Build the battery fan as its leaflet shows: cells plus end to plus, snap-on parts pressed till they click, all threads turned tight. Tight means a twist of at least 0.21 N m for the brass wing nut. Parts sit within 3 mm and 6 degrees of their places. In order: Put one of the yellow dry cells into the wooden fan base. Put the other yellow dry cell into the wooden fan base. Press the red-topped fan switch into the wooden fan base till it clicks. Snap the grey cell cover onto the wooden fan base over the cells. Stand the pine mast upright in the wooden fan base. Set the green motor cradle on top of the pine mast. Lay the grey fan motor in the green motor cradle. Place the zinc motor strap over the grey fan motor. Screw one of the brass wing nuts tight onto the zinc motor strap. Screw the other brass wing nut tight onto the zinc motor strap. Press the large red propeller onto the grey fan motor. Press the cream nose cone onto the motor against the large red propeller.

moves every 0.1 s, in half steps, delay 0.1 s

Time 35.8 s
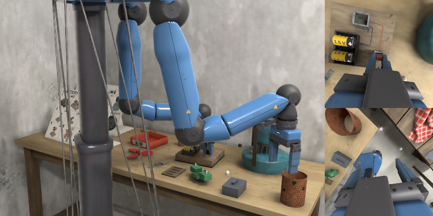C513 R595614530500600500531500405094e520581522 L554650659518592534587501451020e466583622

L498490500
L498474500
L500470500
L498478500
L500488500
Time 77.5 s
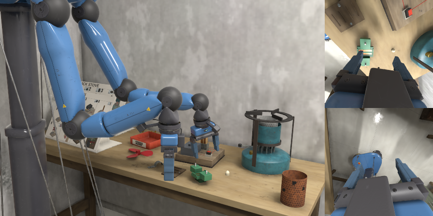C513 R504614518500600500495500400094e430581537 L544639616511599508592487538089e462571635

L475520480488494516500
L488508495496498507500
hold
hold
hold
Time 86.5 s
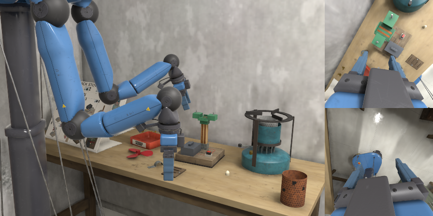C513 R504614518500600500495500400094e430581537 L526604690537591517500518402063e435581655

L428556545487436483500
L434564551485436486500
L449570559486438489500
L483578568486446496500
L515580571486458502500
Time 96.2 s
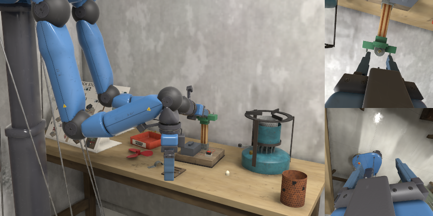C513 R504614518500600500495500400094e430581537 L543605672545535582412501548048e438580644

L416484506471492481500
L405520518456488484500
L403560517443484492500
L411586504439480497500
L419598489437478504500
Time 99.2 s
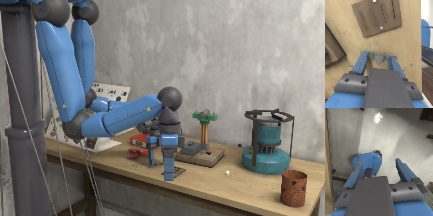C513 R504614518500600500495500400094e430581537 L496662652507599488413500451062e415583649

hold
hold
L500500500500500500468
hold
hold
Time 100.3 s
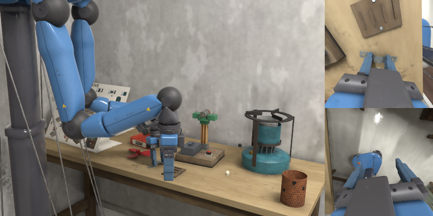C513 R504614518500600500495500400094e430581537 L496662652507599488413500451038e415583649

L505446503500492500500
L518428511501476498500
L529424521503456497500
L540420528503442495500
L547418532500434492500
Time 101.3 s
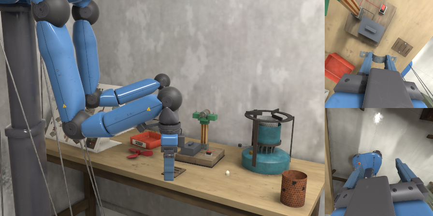C513 R504614518500600500495500400094e430581537 L515620666525597503493505400038e424583650

L543416533492432486500
L543416533491432484500
L544418535489432484500
L555426538486432488500
L570442540486434494500
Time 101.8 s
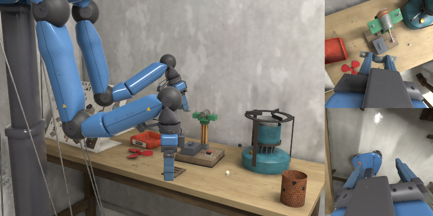C513 R504614518500600500495500400094e430581537 L528597676533594512556491417038e440580654

L587476539486442508500
L597506538485450521500
L584522531489460526500
L561530522491472526500
L530528510496484516500
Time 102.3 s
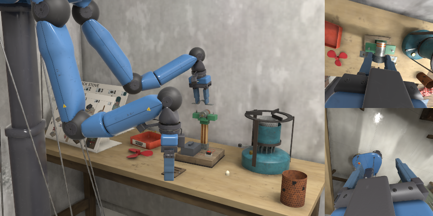C513 R504614518500600500495500400094e430581537 L551598685509599512587498450038e471566661

L505522503
L496512499
hold
hold
hold
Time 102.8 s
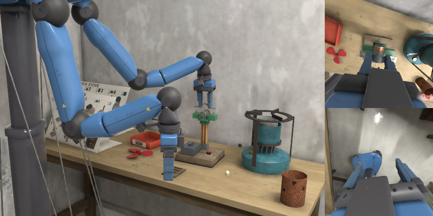C513 R504614518500600500495500400094e430581537 L551601685507599512588499453038e472565661

L502502499498500501500
L500502500
hold
hold
hold
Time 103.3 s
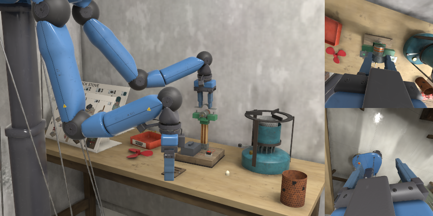C513 R504614518500600500495500400094e430581537 L552601685507599511588499453038e472564661

hold
L498504501501502498500
L496510501501502496500
L496512501
L498512501
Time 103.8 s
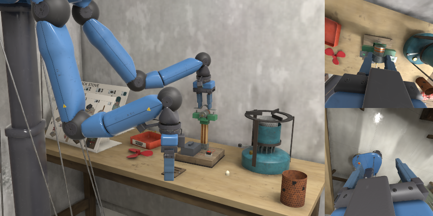C513 R504614518500600500495500400094e430581537 L551603686509599512588498452038e470566661

L500512500
L500512500
L500514500
L499518498
L499524498
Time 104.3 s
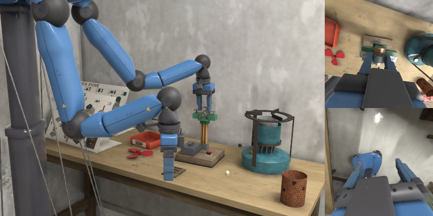C513 R503614518500600500495500400094e430581537 L551605686509599513588498452038e470566661

L500530500
hold
hold
hold
hold
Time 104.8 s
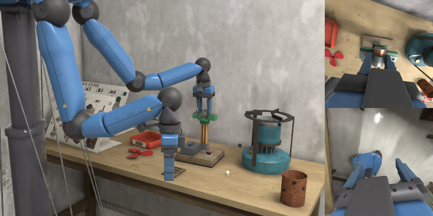C513 R504614518500600500495500400094e430581537 L551609686509599512588498452038e470567661

hold
L500500500500500500513
hold
hold
hold
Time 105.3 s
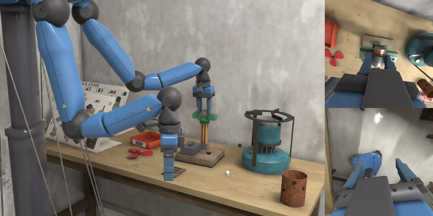C513 R504614518500600500495500400094e430581537 L551609686509599512588498452048e469567661

hold
hold
hold
L500498500
hold
hold
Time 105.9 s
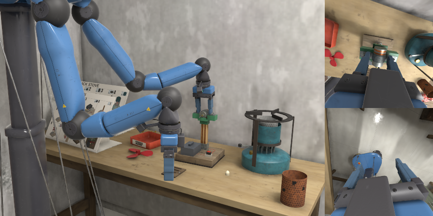C513 R504614518500600500495500400094e430581537 L551609686509599512588498452051e469567661

L497472497
L489446499501502496489
L472444525506508479500
L450458555512512465500
L434484578515510466500
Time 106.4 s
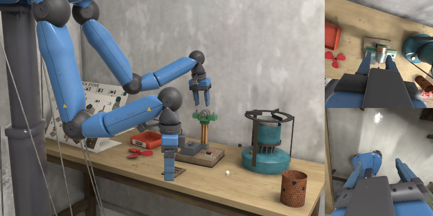C513 R504615518500600500495500400094e430581537 L545598691524596516584488447040e460572661

L429514592514508477500
L435542599514508490500
L441560597510506499500
L443566594509504503500
L442566592509504503500
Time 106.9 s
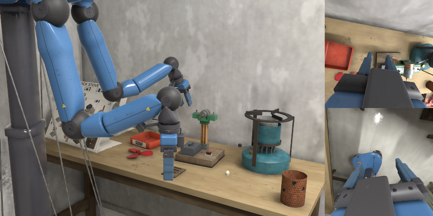C513 R504614518500600500495500400094e430581537 L527609717534591523579486440040e442579663

L440566591507502504500
L435568590508502506500
L435568590506502507500
L437568590506502507500
L436568588506502507500
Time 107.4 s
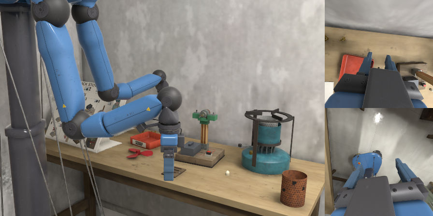C513 R504614518500600500495500400094e430581537 L510628743531591528577493437040e437579668

L434570587504502507500
L433570583502504508500
L434570578500504508500
L438562566498502509500
L446552551498502507500
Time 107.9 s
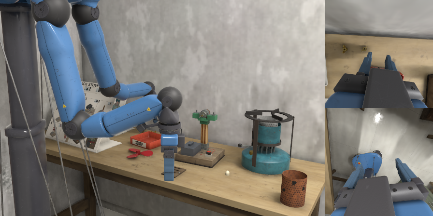C513 R504614518500600500495500400094e430581537 L491649766525593527576499434040e438575681

L464536534497502505500
L482518516499502504500
L493506506
hold
hold
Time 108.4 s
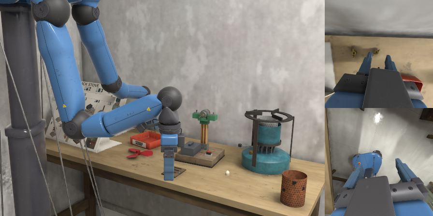C513 R504614518500600500495500400094e430581537 L487653769523594526575501433040e439572687

hold
hold
L493516506498500501500
L491530513
L500534515
L505534511
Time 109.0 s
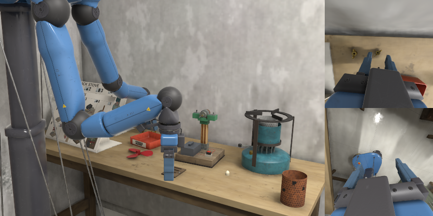C513 R504614518500600500495500400094e430581537 L486657771523594526575500434040e441569692

L504524507
L503514503
hold
L500500500
hold
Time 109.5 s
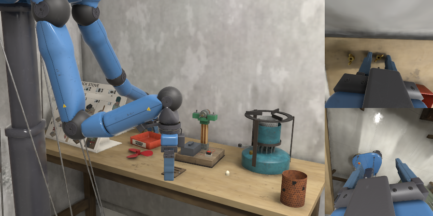C513 R504614518500600500495500400094e430581537 L487662773522594526575500434040e443566696

L500500500500500500460
L500500500
hold
hold
hold
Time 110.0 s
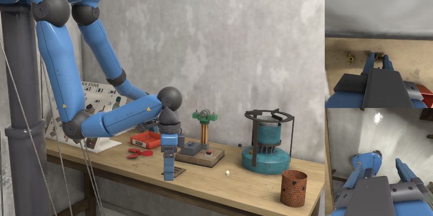C513 R504614518500600500495500400094e430581537 L488662773522594526575500434014e443566696

hold
hold
hold
L502474499
L507446496
L525432480505502496500
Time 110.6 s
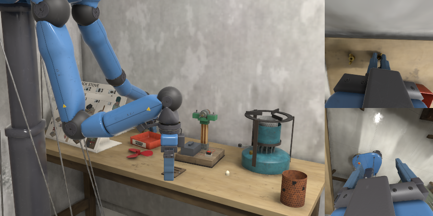C513 R504614518500600500495500400094e430581537 L488658773522594526575500434013e441569692

L545428463510504493500
L561428444510504493500
L571430431510506493500
L573432424508508491500
L572434420506508492500
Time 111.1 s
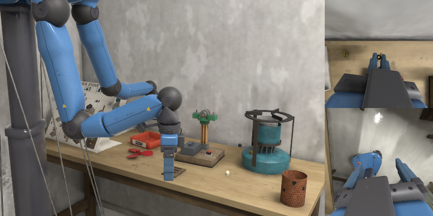C513 R504614518500600500495500400094e430581537 L503638759529590533572502431013e438577674

L569436417504508493500
L568438415502508493500
L568438413500508494500
L566440414500508494500
L557450425499506496500
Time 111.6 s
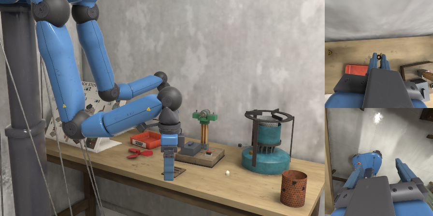C513 R504614518500600500495500400094e430581537 L521621736537587533567500426013e439579665

L546460438499506496500
L530474462
L515486481499502498500
L506492492
hold
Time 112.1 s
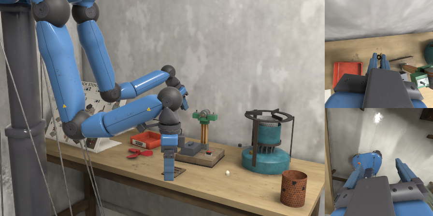C513 R504614518500600500495500400094e430581537 L530613724540586532564498424013e441579663

hold
hold
B498502500
B494508500
B489517500
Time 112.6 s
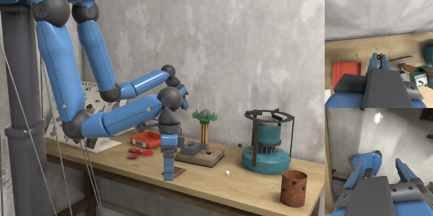C513 R503615519500600500495500400094e429581539 L530612724540586532564498424013e440579664

B483525499
B479530499
B477533500
B477533500
B479530499
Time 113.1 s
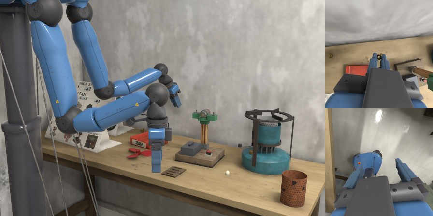C513 R492614537500600500495500400094e419581555 L519613742541586531564498423013e429579681

B483525499
B488518499
B494510500
hold
hold
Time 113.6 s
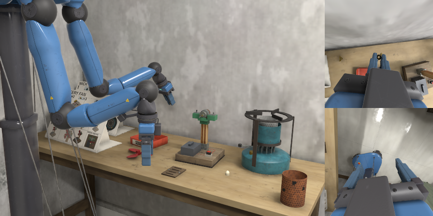C513 R486614545500600500495500400094e413581564 L514613751541586531564498423013e424579690

hold
hold
hold
hold
hold
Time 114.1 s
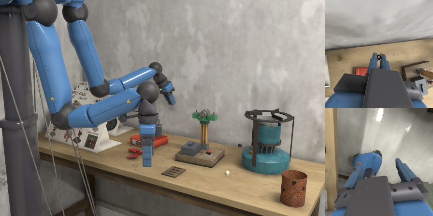C513 R487614545500600500495500400094e414581564 L514612750541586532564498423013e424579690

hold
hold
L513492473498502501500
L528484448498504501500
L540478425496504501500
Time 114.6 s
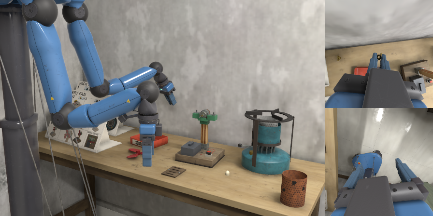C513 R487614545500600500495500400094e414581564 L517611745541586530563498422013e425579689

L547474406495506504500
L550470397495506504500
L552470395493506504500
L549470393493504506500
L549470393493504506500
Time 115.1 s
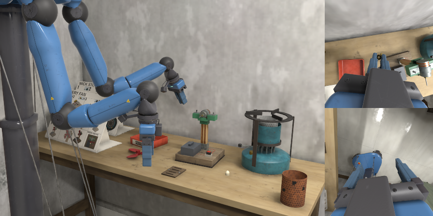C513 R487614545500600500495500400094e413581564 L531603717538589524560496420013e435576684

L545470394494502508500
L540472398495500510500
L533486415497498509500
L523502439498498507500
L511512467
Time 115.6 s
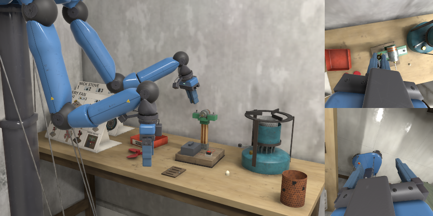C513 R487614545500600500495500400094e413581564 L541599692531593521560498420013e447571677

L503516491
L500510500
hold
L498500501
hold
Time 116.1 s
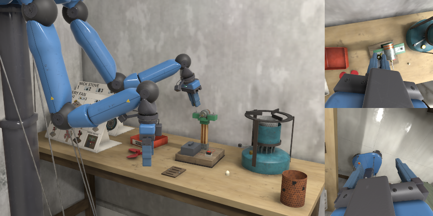C513 R487614545500600500495500400094e413581564 L541601690531593521560498420013e447571677

L500500500
hold
hold
L501506502499500504500
L500512500500498506500
